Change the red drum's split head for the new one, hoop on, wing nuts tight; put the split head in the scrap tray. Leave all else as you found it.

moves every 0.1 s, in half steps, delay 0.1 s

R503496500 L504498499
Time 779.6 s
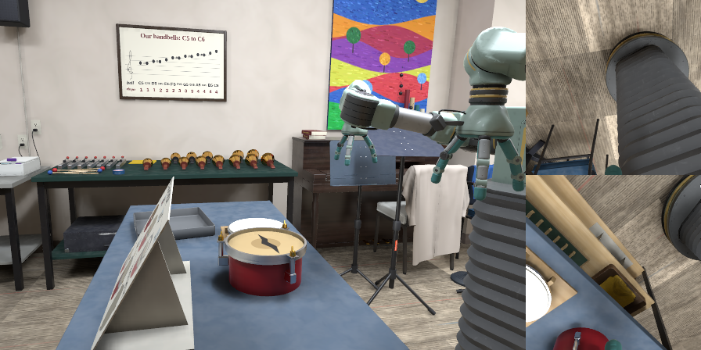C511 R585544580500600500554500416142t500418647i571541647m429541647e572498514 L604534419500600500446500584142t500582647i571459647m429459647e654487371

B502500498
B509498493
B518497485
R497500497 L496500498 B526495478
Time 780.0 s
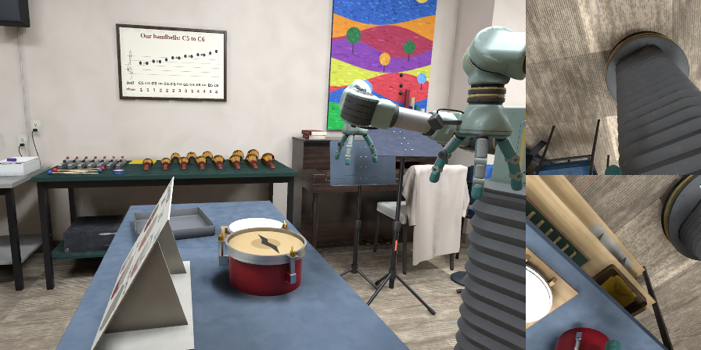C511 R586544581500600500553500415142t500418647i571541647m429541647e571498514 L602533419500600500447500585142t500582647i571459647m429459647e652487371

B534493471
B541491466
B546490461
B549489458
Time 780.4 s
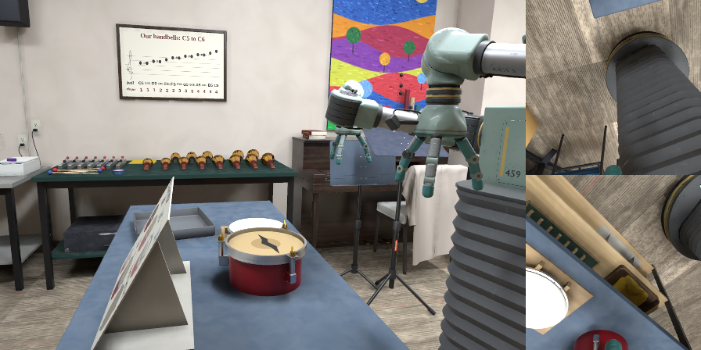C511 R579544585500600500545500411142t500418647i571541647m429541647e561499519 L581534422500600500455500589142t500582647i571459647m429459647e631488370

B551489455
B552489455
B551489456
B548490459
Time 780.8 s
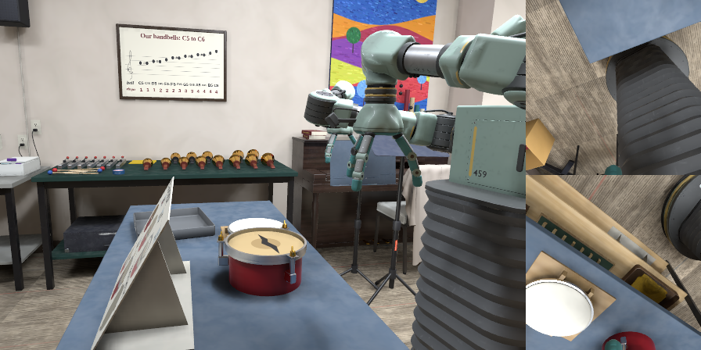C511 R574545592500600500533500406142t500418647i571541647m429541647e547499529 L555534431500600500466500594142t500582647i571459647m429459647e597487373

B544491463
B538492468
B531493474
B523495480
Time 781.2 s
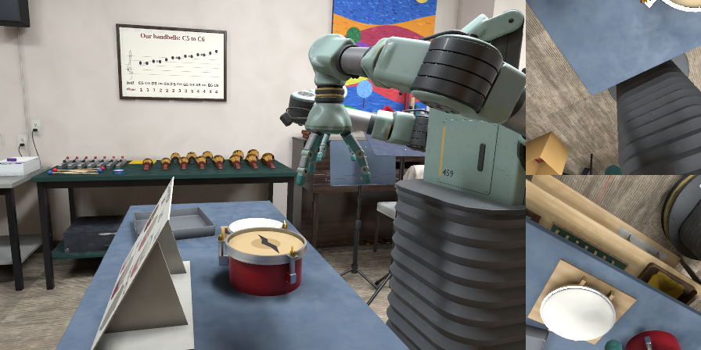C511 R569545599500600500523500403142t500418647i571541647m429541647e536498540 L533534440500600500476500597142t500582647i571459647m429459647e569487378

B515498487
hold
hold
hold
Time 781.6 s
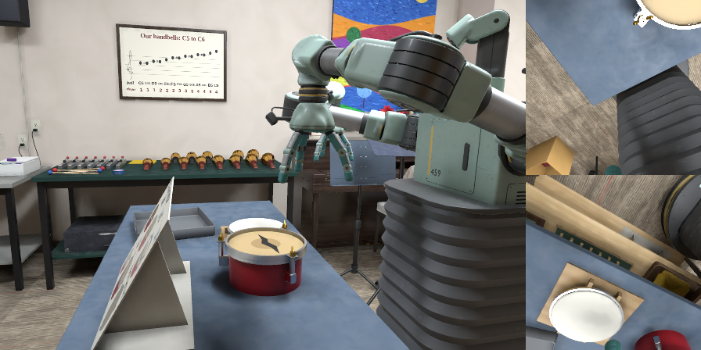C511 R568545601500600500520500402142t500418647i571541647m429541647e532498544 L527534443500600500479500598142t500582647i571459647m429459647e558487381

hold
hold
hold
hold
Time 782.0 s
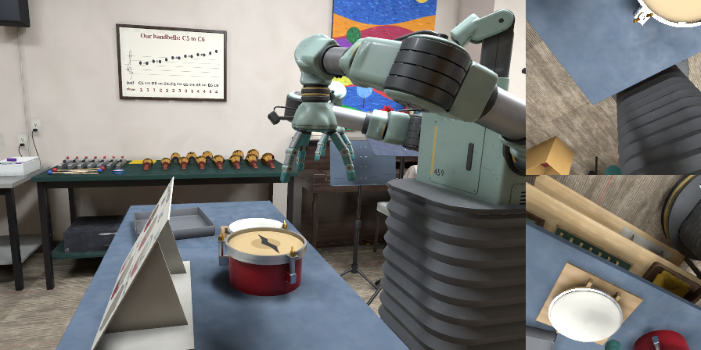C511 R569544601500600500520500402142t500418647i571541647m429541647e532499543 L528534443500600500479500598142t500582647i571459647m429459647e558487381

hold
hold
hold
hold
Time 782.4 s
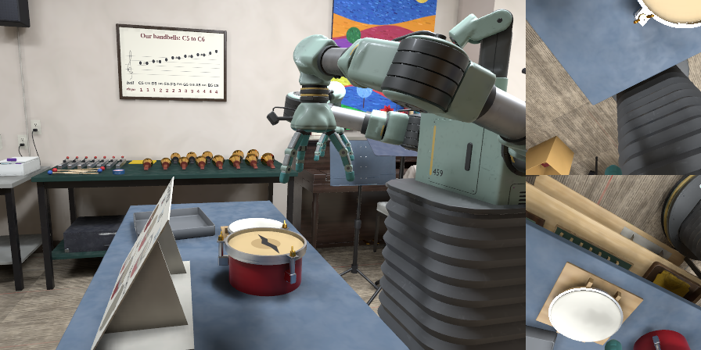C511 R568544601500600500520500402142t500418647i571541647m429541647e532498543 L528534443500600500479500598142t500582647i571459647m429459647e558487381

hold
hold
R506498498
R518498500500504497500
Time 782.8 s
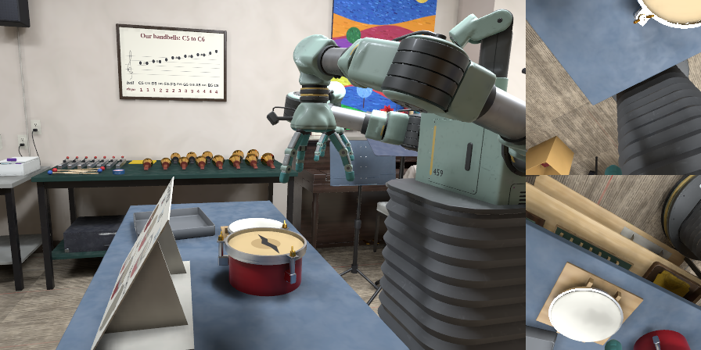C511 R568545601500600500520500402142t500418647i571541647m429541647e532498543 L528534443500600500479500598142t500582647i571459647m429459647e558487381

R539502506499510493500
R566506509498520486500e507534539
R597508511497530479500e512544553
R625508510496538474500e518556569
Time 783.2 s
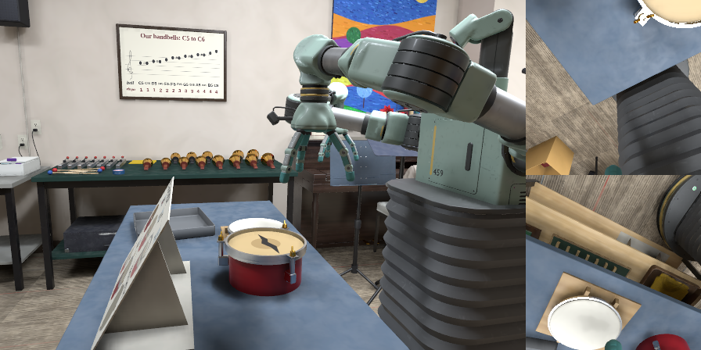C511 R575545601505600499514498401142t500418647i571541647m429541647e533500546 L528534443500600500479500598142t500582647i571459647m429459647e558487381

R650502505497546469500e528564584
R672492496497554463500e541570599
R687478483497562460500e555576612
R695462468500570457500e568574615
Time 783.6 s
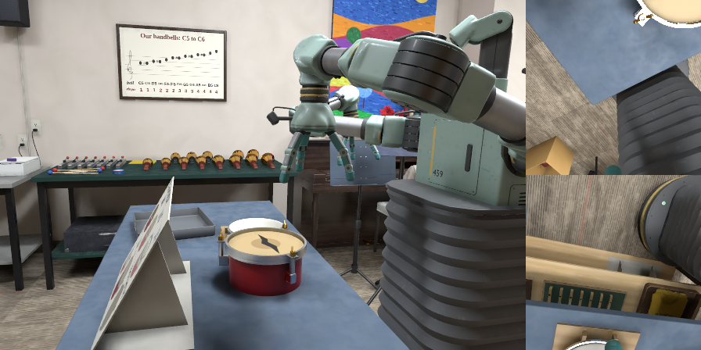C511 R598546602521598493488496401142t500418647i571541647m429541647e537509559 L528534443500600500479500598142t500582647i571459647m429459647e558487381

R695446453503574458500e587566621
R686430436506578458500e597556617
R671418420509580458500e608542612
R651410408511580461500e619528606
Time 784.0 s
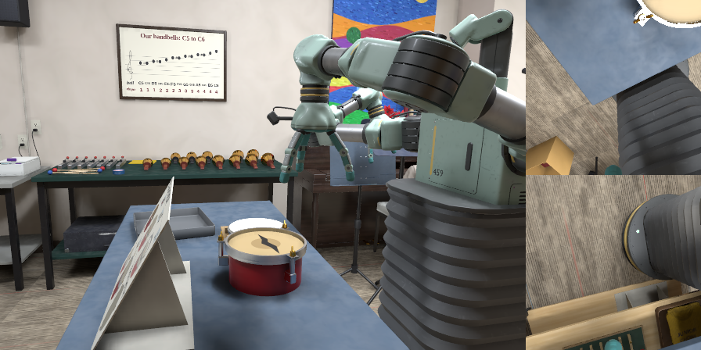C511 R629538594537591482450504414142t500418647i571541647m429541647e550519578 L528534443500600500479500598142t500582647i571459647m429459647e558487381

R629406398514580464500e621514596
R604406394516576467500e620498584
R583410394519572470500e618488572
R560418398520566474500e609478559
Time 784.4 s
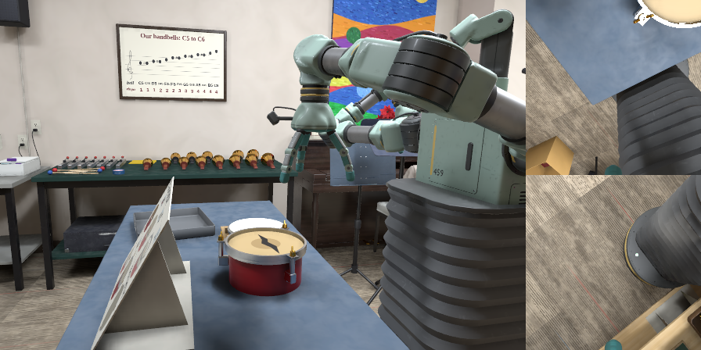C511 R649524578544585471421522443142t500418647i571541647m429541647e570521594 L528534443500600500479500598142t500582647i571459647m429459647e558487381

R542428405520560477500e600470545
R528440417520552483500e584468536
R519452430517542486500e569468525
R511462445515532490500
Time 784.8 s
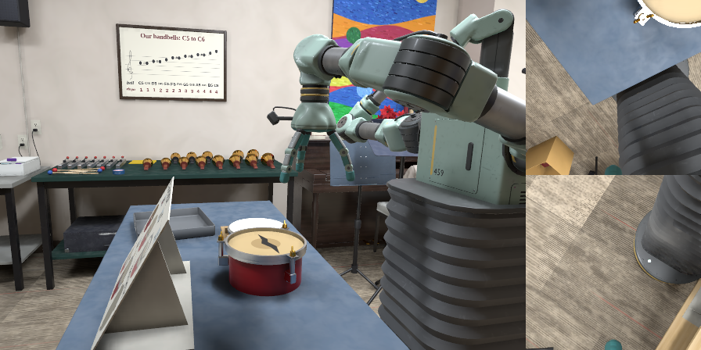C511 R655512563544583466411537474142t500418647i571541647m429541647e588517603 L528534443500600500479500598142t500582647i571459647m429459647e558487381

R507474459510522494500
R505484475506514495500
hold
hold
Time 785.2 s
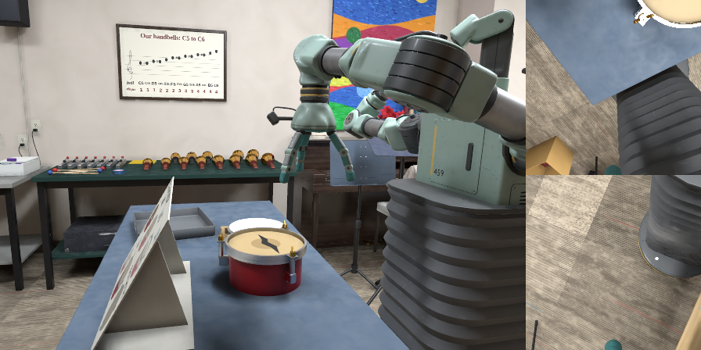C511 R655509557543583465410542488142t500418647i571541647m429541647e596513605 L528534443500600500479500598142t500582647i571459647m429459647e558487381

hold
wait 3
R506496498
hold
hold
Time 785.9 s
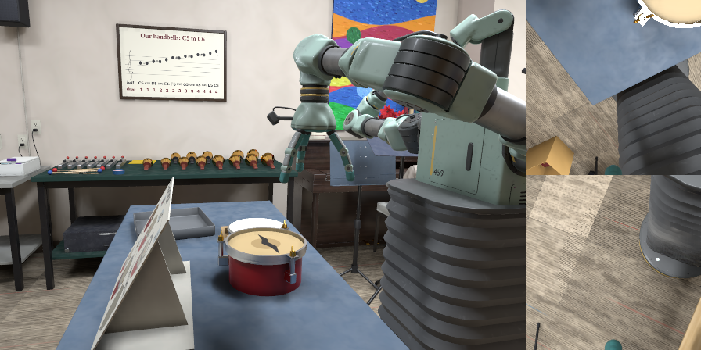C511 R656508556544583465410542488142t500418647i571541647m429541647e596513605 L528534443500600500479500598142t500582647i571459647m429459647e558487381

R505498496
hold
hold
hold
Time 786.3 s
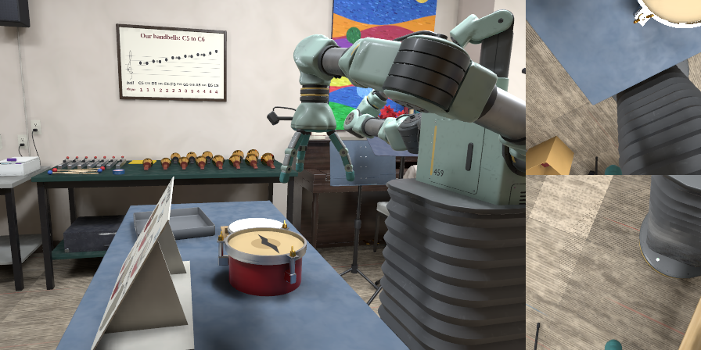C511 R656508556544583465410542488142t500418647i571541647m429541647e596512605 L528534443500600500479500598142t500582647i571459647m429459647e558487381

hold
R502496499
R500494497500502500500
R493490495500506497500
R488484492499510493500
R480478489498516491500
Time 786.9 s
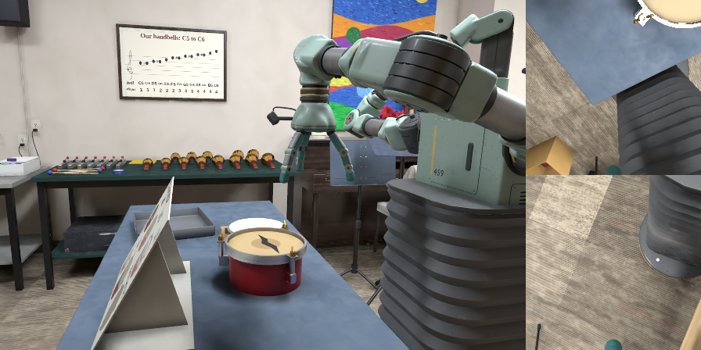C511 R655507556544582464410543490142t500418647i571541647m429541647e596512605 L528534443500600500479500598142t500582647i571459647m429459647e558487381

R470472487497520487500
R461466483498524483500e474512491
R450462480499528480500e465510490 Le498500504
R442456476500534476500e463512487
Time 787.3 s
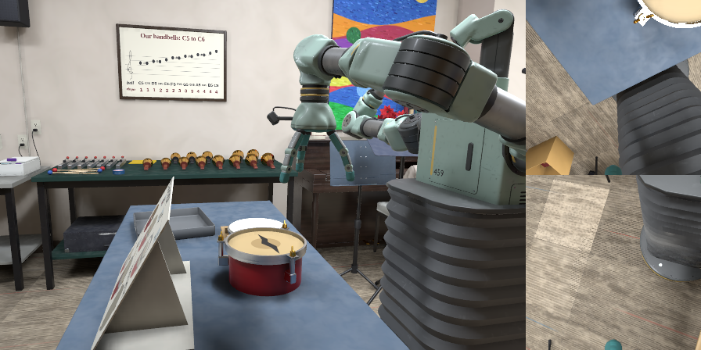C511 R650503554546578458413550499142t500418647i571541647m429541647e594514605 L528534443500600500479500598142t500582647i571459647m429459647e558487381

R433454471502538472500e458512489
R421448468502542466500e454514484 Le500500503
R412448463504546462500e447514482
R399448458506548458500e448514479
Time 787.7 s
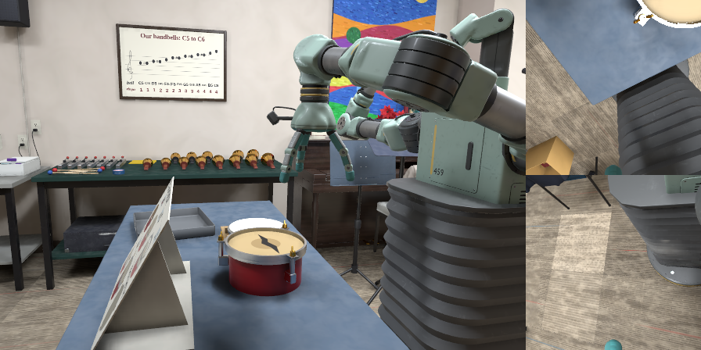C511 R639496550548571449424563516142t500418647i571541647m429541647e589515603 L528534443500600500479500598142t500582647i571459647m429459647e558487381

R388448454510552454500e446512478
R377452447515554450500e444512475
R367456441519558446500e437512470
R357464433524560442500e432510464
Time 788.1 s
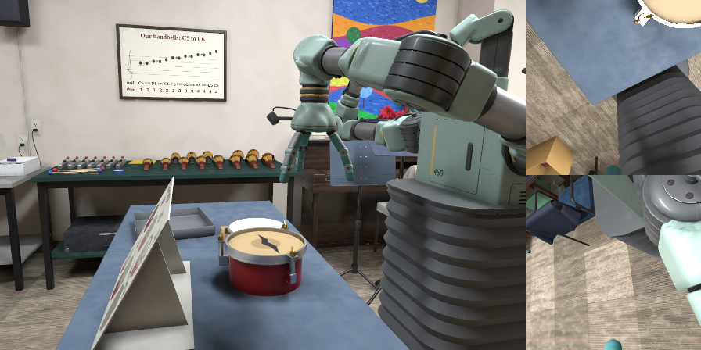C511 R620488543550561439450578537142t500418647i571541647m429541647e581517600 L528534443500600500479500598142t500582647i571459647m429459647e558487381

R348472426527562440500e432508461
R343484417533564437500e433508460
R338496411537566436500e438504459
R336510406541566435500e439502457
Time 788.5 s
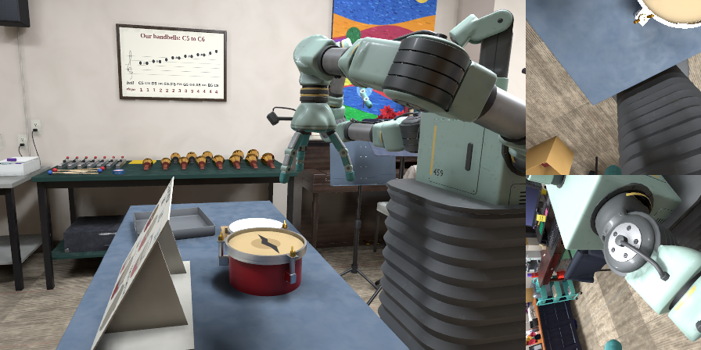C511 R596484532548554431494581559142t500418647i571541647m429541647e571518595 L528534443500600500479500598142t500582647i571459647m429459647e558487381

R335526402546568437500e438502453
R337542398550570438500e438502450
R341558397554570440500
R347570400558572444500
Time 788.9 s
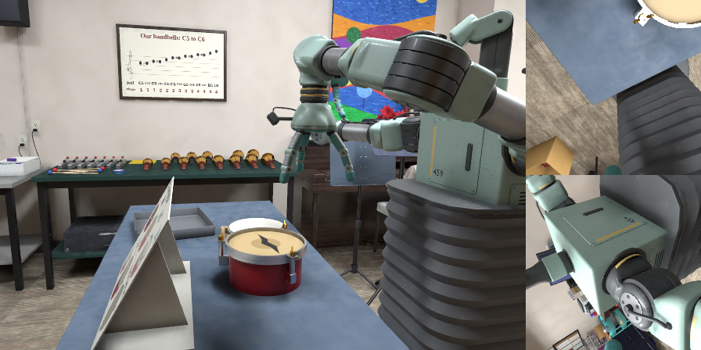C511 R569488518541555428544558569142t500418647i571541647m429541647e560518588 L528534443500600500479500598142t500582647i571459647m429459647e558487381

R355584403560572448500
R363596410563574453500
R371604419564574458500
R379610428565572465500e458484449 Le497502503
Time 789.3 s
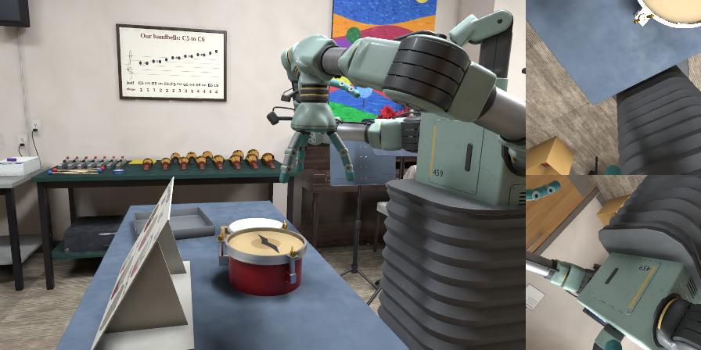C511 R544502503533567433580517557142t500418647i571541647m429541647e552517579 L528534443500600500479500598142t500582647i571459647m429459647e558487381

R388614441564572470500e462482451
R397614452564570479500e464480449
R406612465562568486500e468484454
R414606477559564491500e468480451
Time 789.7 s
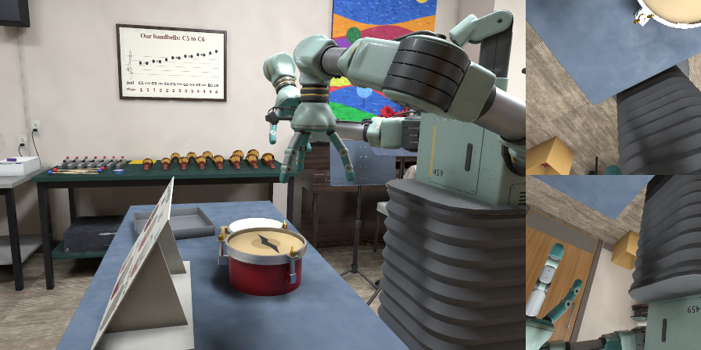C511 R526520495524582449596487523142t500418647i571541647m429541647e545514572 L528534443500600500479500598142t500582647i571459647m429459647e558487381

R422596486556562497500e473480457
R429590495552558499500e476484460
R436580503548552503500e477482459
R443568507543548507500
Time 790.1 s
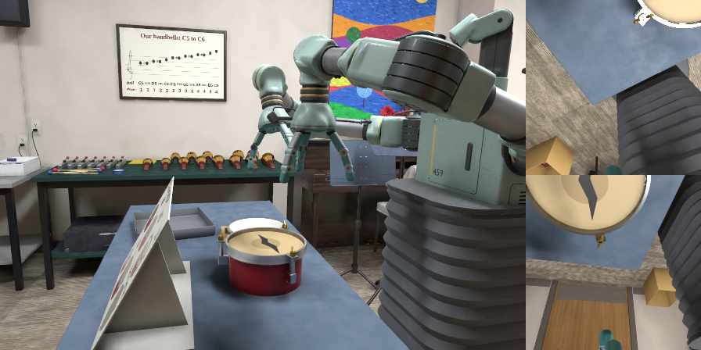C511 R512537494514594470597481485142t500418647i571541647m429541647e540511565 L528534443500600500479500598142t500582647i571459647m429459647e558487381

R448560513540542510500
R456548514536536511500
R463538516530530511500
R472530514525526510500
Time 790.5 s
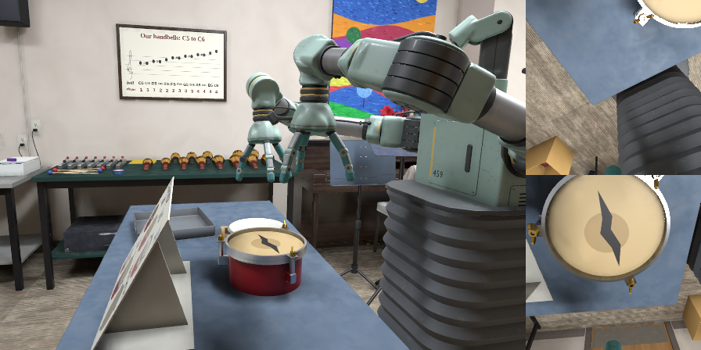C511 R504547497505599489591491460142t500418647i571541647m429541647e538509560 L528534443500600500479500598142t500582647i571459647m429459647e558487381

R478522511518520508500
R484514509514514507500
R491508505508508503500
Re498492494
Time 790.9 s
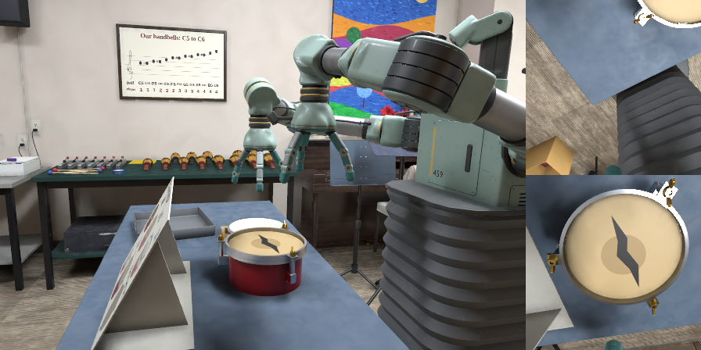C511 R500551499501600499587499450142t500418647i571541647m429541647e536508558 L528534443500600500479500598142t500582647i571459647m429459647e558487381

R502498499501502502500
hold
hold
hold
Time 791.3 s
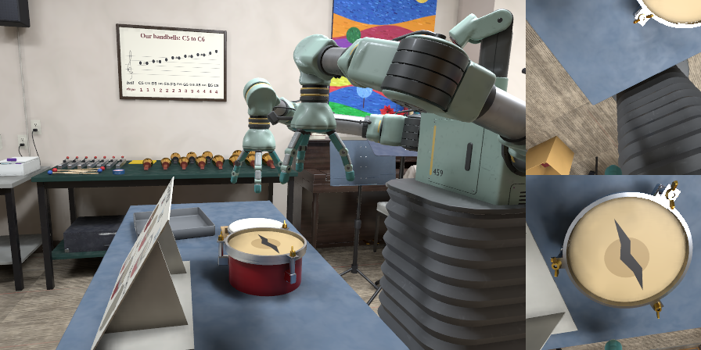C511 R499551499500600500586500449142t500418647i571541647m429541647e536507557 L528534443500600500479500598142t500582647i571459647m429459647e558487381

R506500500500504500500t500502500i499499500m501499500 L502502499500504500500t500498500i498501500m502501500
R507502502500508500500t500509500i492496500m508496500 L501506502500510500500t500491500i492505500m508505500
R510504505500510500500t500505501i494497502m506497502 L500510503500514500500t500495501i494503502m506503502
R512504505500512500500t500513503i482490504m518490504 L501512504500518500500t500486503i482510504m518510504
R514506507500514500500t500502499i498498499m503498499 L498514504500520500500t500498499i497502499m503502499
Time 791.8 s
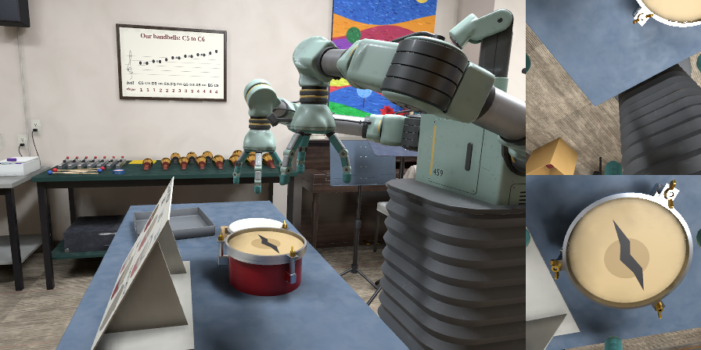C511 R500552500500600500584500446134t500425647i565538647m435538647e537508558 L528535443500600500483500599134t500575647i565463647m435463647e558488381

R514506507500516500500t500505499i497498498m503498498 L498516504500522500500t500495499i496502498m504502498
R515508508500518500500t500501499i504502498m496502498 L497518505501524502500t500500499i503499499m497499499
R518508508500520500500t500510501i487493501m512493501 L498520507501526502500t500489501i486508501m514508501
R518510508501520502500t500502499i497499499m502498499 L498520507500528500500t500498499i498502499m502501499
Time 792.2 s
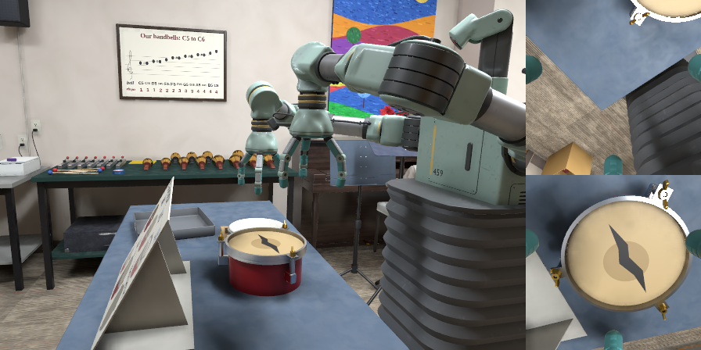C511 R501553501500600499580500440122t500430647i560534647m441534647e537509560 L527538444500600500495500600121t500570647i559466647m441466647e557489382

R518508508501520502500t500503499i496498499m504497499 L498520507500528500500t500497499i497502498m503502498
R518508508500520500500t500501499i501500498m500500498 L498520507500528500500t500499499i501499498m499499498
R518510508500522500500t500506500i498498499m503499499 L497522508500528500500t500493500i497501499m502501499
R518510508500522500500t500503500i497498500m504498500 L497522508500528500500t500496500i496502500m504502500
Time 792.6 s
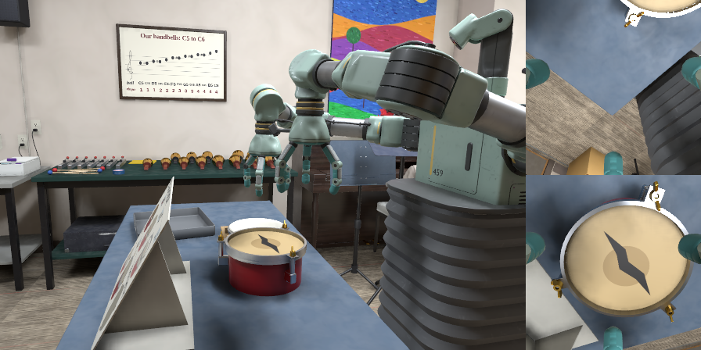C511 R504555503499600500573500431110t500435647i554531647m446531647e539512562 L526541446500600500510500600109t500565647i554469647m446469647e556490383

R518510508500522500500t500504500i496498500m505498500 L497522508500528500500t500495500i495503500m505503500
R518510508500520500500t500503500i495498500m505497500 L498522507501528502500
R518510508502520499500t500507500i496498500 L497522508501530502500t500493500i496503500m504503500
R518510508502520499500t500503500i496497500m504497500 L499522508500530500500t500498500i496502500m504502500
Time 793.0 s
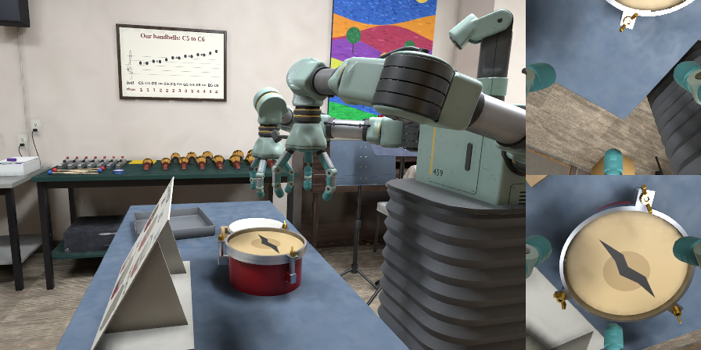C511 R506557504500600500564500423100t500440647i550529647m451529647e540514564 L525545447500600500525500597098t500559647i549472646m451472646e556492384

R517508507500522500500t500506500i496497500m504497500 L498522510500530500500t500495500i495503500m505503500
R517510507500522500500t500507500i496497500m505497500 L498522510500528500500t500499500i496502500m505502500
R517510507500522500500t500506500i496498500m505498500 L498522510500528500500t500494500i495503500m504503500
R519510507500520500500t500507500i495498500m504498500 L497520508501528502500t500499500i497502500m503502500
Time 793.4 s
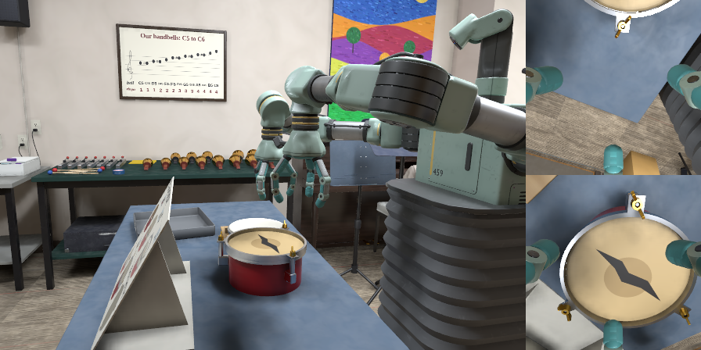C511 R508559506500600500554500416088t500447647i545526647m456525646e541516566 L524549449500600500540500591087t500554647i544475646m456475646e555494386

R519510507500520500500t500504500i496498500m504498500 L497522508501528502500t500491499i487507498m513508498
R518510508500520500500t500505500i496498500m504497500 L498522507500528500500t500497500i497501500m503501500
R517508507500522500500t500505500i496497500m504497500 L498522510500528500500t500492500i496502500m504502500
R517508507500522500500t500505500i496497500m504497500 L498522510500528500500m501500501
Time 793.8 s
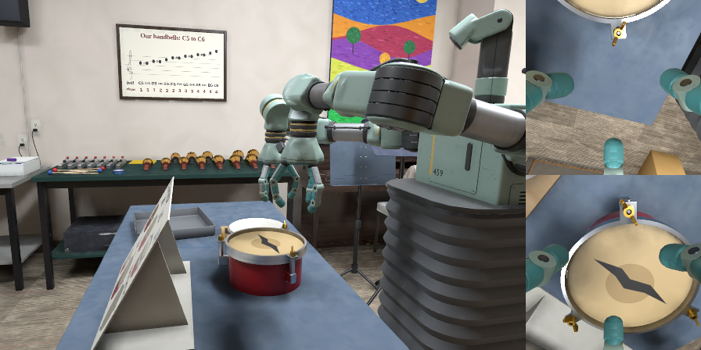C511 R511561507500600500545500411077t500454647i541524647m460523647e542518568 L523553451500600500554500584070t500547646i535479646m464480646e554495387

R517510507500522500500t500505500i496497500m504498500 L498522510500530500500t500495500i496502500m504502500
R517510507500522500500t500505500i496498500m504498500 L498522510500530500500t500495500i496502500m504502500e492524512
R517510507500522500500t500505500i495498500m504498500 L498520510500530500500t500495500i496502500m504503500e494522511
R518510506500520500500t500505500i495498500m504498500 L498520510501528502500t500495500i496503500m504502500e494520511
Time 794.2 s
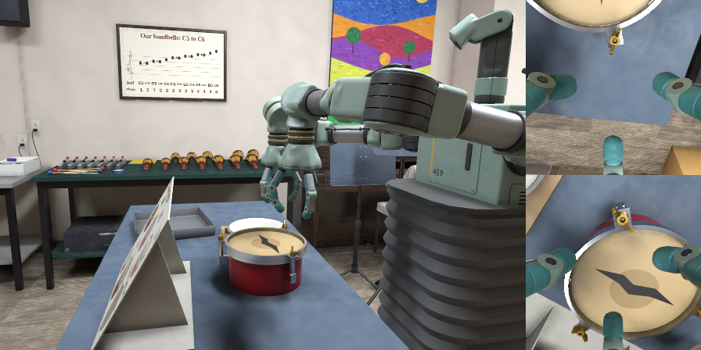C511 R513563508500600500534500406066t500460647i537521647m465520647e543520569 L523557452500600500567500574064t500542647i534480646m466480646e553497389

R518510506500520500500t500506500i496498500m504498500 L498522510501528502500t500495500m504502500
R515508505501520502500t500505500i496497500m504498500 L498522510500528500500t500495500i497502500m504502500
R515508505500522500500t500506500i496497500m504498500 L499522511500528500500t500495500i496502500m504502500
R517510507500522500500i496497500m504498500 L499520511500528500500t500495500m504502500
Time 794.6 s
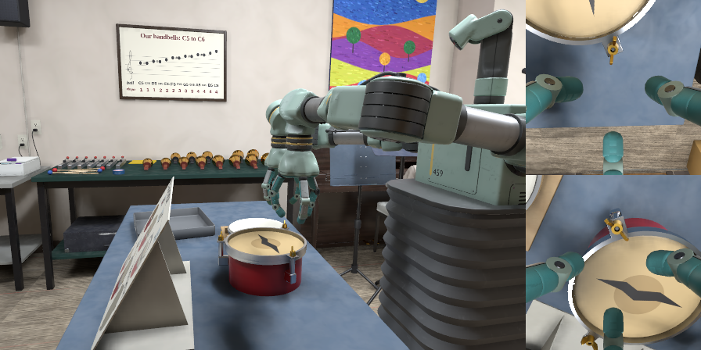C511 R515565509500600500523500403055t500467647i532518647m469518647e545523571 L522561454500600500578500563053t500535647i530483646m471483646e552500390

R517510507500522500500t500506500i495498500m504497500 L498520510500528500500t500495500i497502500m504502500
R515510505500520500500i495498500m504497500 L498520510500528500500t500495500i497502500m503502500
R514508504500518500500t500506500i495498500m504497500 L499520508501526502500t500495500i497502500m503502500
R514508504500516500500i496497500m504498500 L499518508501524502500t500495500i497502500m503502500
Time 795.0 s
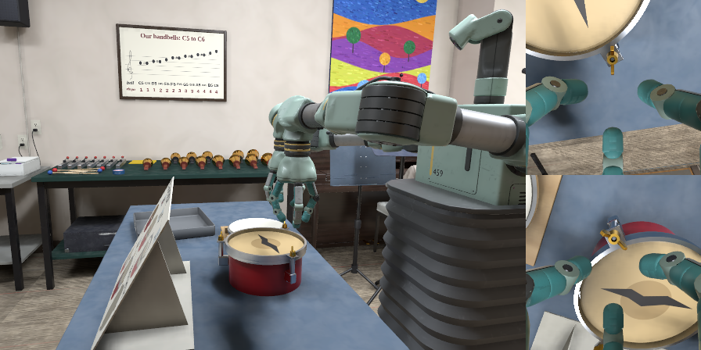C511 R517567510500600500511500401043t500473647i526516647m473515647e546525572 L521564456500600500586500550043t500529647i526485646m475485646e551501393

R514506504500516500500t500506500i496497500m508496500 L501516507500522500500t500495500i493504500m507504500
R513506502500514500500t500505500i496497500m504498500 L501514507500520500500t500495500i492505500m503502500
R511504504500514500500i496497500m505498500 L501512507500518500500t500495500i497502500m504502500
R510504502500512500500i495497500m504498500 L500512506500516500500t500496500i496502500m504502500
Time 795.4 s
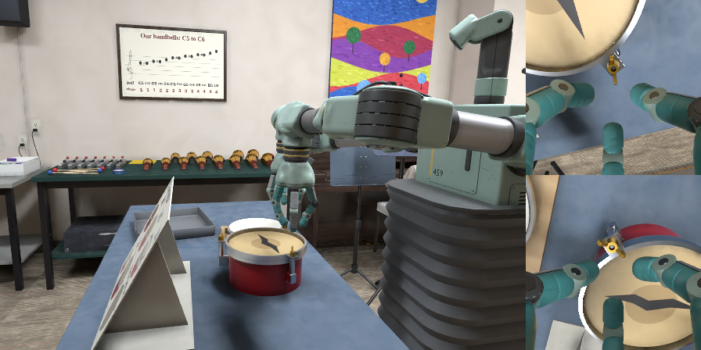C511 R519568511500600500502500400030t500479647i522512647m480512647e547527573 L521567458500600500592500539030t500523647i521488646m480488646e551503394

R510504502502512499500t500503499i497498499m504498499 L501510504500514500500t500493498i492504497m509505497
Rt500507497i491495496m509495496 L501506502500510500500t500487494i483510491m517510491
Rt500499500i498499500m501499500 Lt500498499i498501499m502502499
R504498499t500498501i500500501 L503498500t500504502i505498503m495498503
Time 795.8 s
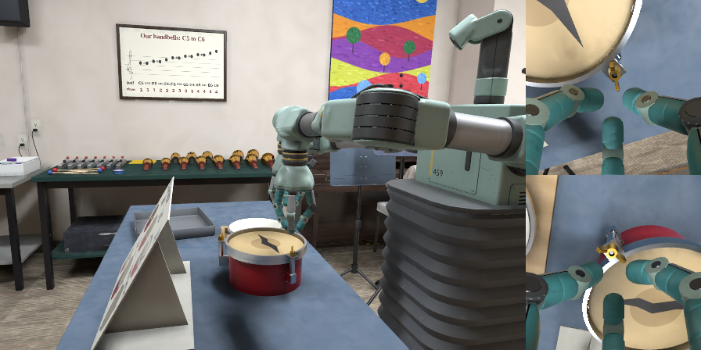C511 R520569512500600500496500400020t500483646i517509646m485509646e548528574 L520569459500600500595500531012t500515645i512493644m488493644e551504395

L503498500
Rm498501501 Lt500504502i505497503m495497503
Rt500499500
hold
